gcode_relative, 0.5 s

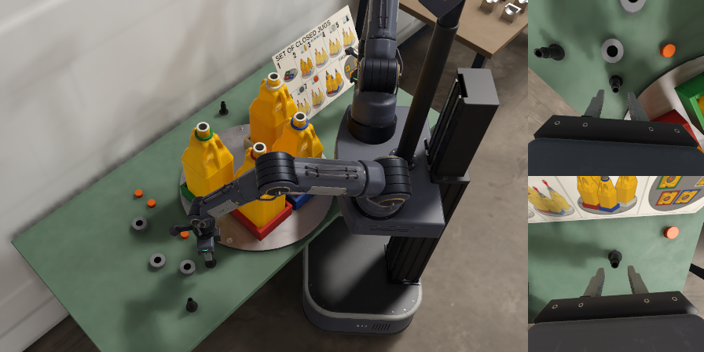R 57 -448 83, 0 0 -100, -65 -76 0, 42. L 566 260 83, 0 0 -100, 12 -99 0, 42. Base. Camera 346 1067 1620, 3 -58 -81, -100 -5 0

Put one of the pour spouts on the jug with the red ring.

T2 G91 G1 X-0.7 Y0.1 Z-57.7
